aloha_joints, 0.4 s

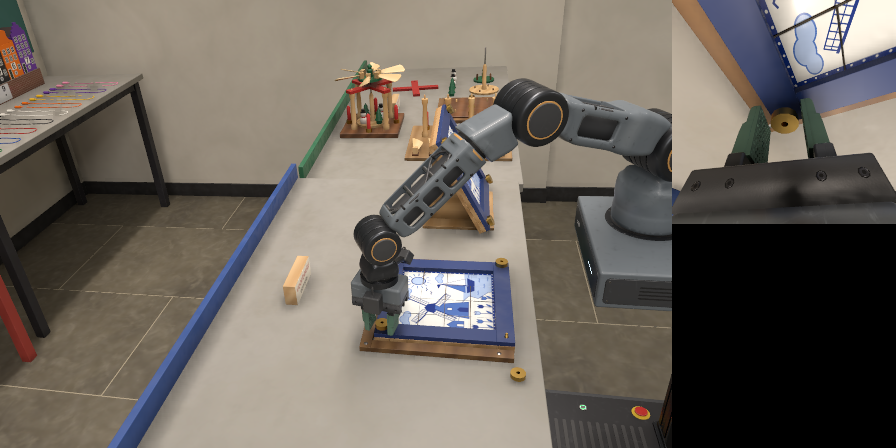R joints -28 62 67 -1 51 -50, 571 268 45, 1 -1 -100, -98 20 -1, 35. Torso joints 577. Base. Camera 406 1129 775, 23 -84 -50, -97 -21 -9
[-0.487, 1.077, 1.178, -0.014, 0.883, -0.876, 0.37, 0.577, 0.000, 0.000, 0.000]

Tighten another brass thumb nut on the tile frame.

[-0.487, 1.075, 1.183, -0.016, 0.878, -1.844, 0.37, 0.577, 0.000, 0.000, 0.000]
